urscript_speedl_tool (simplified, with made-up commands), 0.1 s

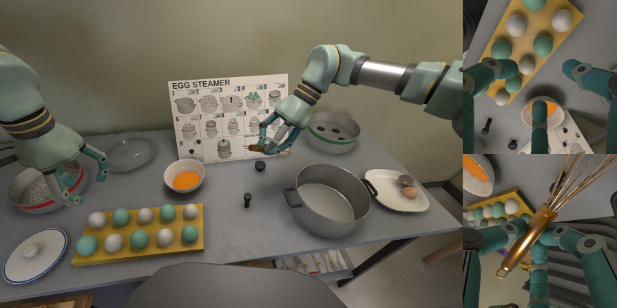R 98 369 395, -49 83 -27, 59 8 -80, 9, tips 0 -23 147, 5 4 144, -8 4 144. L -318 351 265, 1 100 0, -96 1 29, 51, tips 0 34 146, 29 -16 146, -29 -17 146. Base. Head 4 44. Camera 567, 0 70 72, 100 0 0

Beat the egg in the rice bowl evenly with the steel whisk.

right: speedl(in_tool([0.142, 0.173, -0.070, -0.37, 0.28, -0.35]), a=5)
right: rq_move(255)
right: set_thumb([0.000, 0.000, 0.000])
right: set_index([0.000, 0.000, 0.000])
right: set_middle([0.000, 0.000, 0.000])
left: speedl(in_tool([0.000, 0.000, 0.000, 0.00, 0.00, 0.00]), a=5)
left: rq_move(163)
left: set_thumb([0.000, 0.000, 0.000])
left: set_index([0.000, 0.000, 0.000])
left: set_middle([0.000, 0.000, 0.000])
set_base([0.000, 0.000, 0.00])
set_head([0.00, 0.00])
